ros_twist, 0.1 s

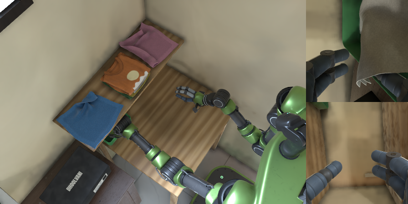R 578 -183 1001, 96 26 -4, 4 0 100, 40, tips 0 -30 145, 12 28 146, -12 28 147. L 838 194 880, 80 21 -56, -57 -1 -82, 22, tips 0 21 145, 12 -19 146, -12 -19 147. Base. Camera 187 497 2493, 29 -34 -90, -81 -58 -4

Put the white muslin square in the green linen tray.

right_twist: {linear: {x: 0.000, y: 0.000, z: 0.000}, angular: {x: 0.00, y: 0.00, z: 0.00}}
right_gripper: {position: 0.041}
right_thumb: {thumb_x: 0.000, thumb_y: 0.000, thumb_z: 0.000}
right_index: {index_x: 0.000, index_y: 0.000, index_z: 0.000}
right_middle: {middle_x: 0.000, middle_y: 0.000, middle_z: 0.000}
left_twist: {linear: {x: -0.002, y: 0.009, z: 0.032}, angular: {x: 0.08, y: -0.18, z: 0.18}}
left_gripper: {position: 0.022}
left_thumb: {thumb_x: 0.000, thumb_y: 0.000, thumb_z: 0.000}
left_index: {index_x: 0.000, index_y: 0.000, index_z: 0.000}
left_middle: {middle_x: 0.000, middle_y: 0.000, middle_z: 0.000}
cmd_vel: {linear: {x: 0.000, y: 0.000}, angular: {z: 0.00}}
